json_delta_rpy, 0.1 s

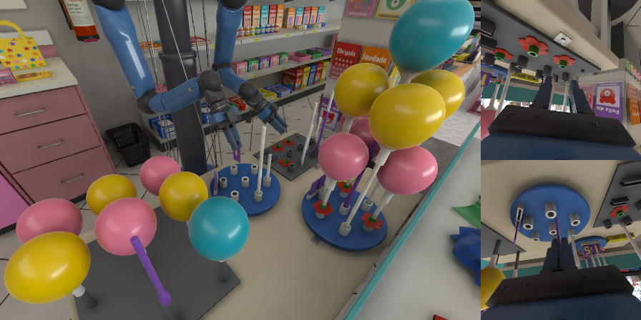R 469 75 896, 55 20 -81, -34 94 0, 6. L 336 347 837, 52 57 -64, -74 67 0, 34. Base. Camera 1042 -146 1314, -73 30 -62, 37 93 1

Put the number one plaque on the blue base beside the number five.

{"right": {"position": {"x": 2.0, "y": -8.6, "z": -0.2}, "rotation": {"roll": 0.1, "pitch": -0.3, "yaw": -4.1}, "grip": 0.00}, "left": {"position": {"x": -1.3, "y": -1.0, "z": -4.6}, "rotation": {"roll": -0.1, "pitch": 0.1, "yaw": 0.2}}}
